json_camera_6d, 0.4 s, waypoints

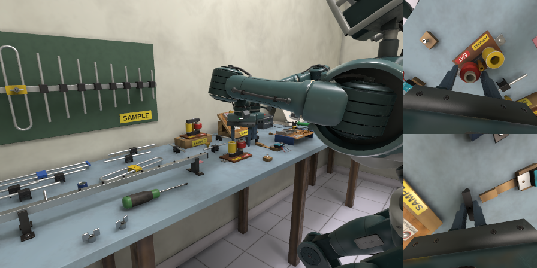R 251 11 1132, 3 97 24, 45 20 -87, 16. L 164 37 956, 1 97 24, -98 -4 22, 53. Base. Camera 323, -2 -97 -24
{"right": {"position": [0.251, 0.011, 1.132], "rotation": [0.894, -0.129, 0.429, 0.447, 0.203, -0.871], "gripper": 0.016}, "left": {"position": [0.164, 0.037, 0.956], "rotation": [-0.221, 0.239, -0.946, -0.975, -0.042, 0.217], "gripper": 0.053}, "base": [0.000, 0.000, 0.000]}

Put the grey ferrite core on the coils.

{"right": {"position": [0.250, -0.008, 1.126], "rotation": [0.901, -0.121, 0.418, 0.434, 0.201, -0.878], "gripper": 0.000}, "left": {"position": [0.162, 0.019, 0.950], "rotation": [-0.221, 0.238, -0.946, -0.975, -0.041, 0.217], "gripper": 0.053}, "base": [-0.001, 0.000, 0.000]}
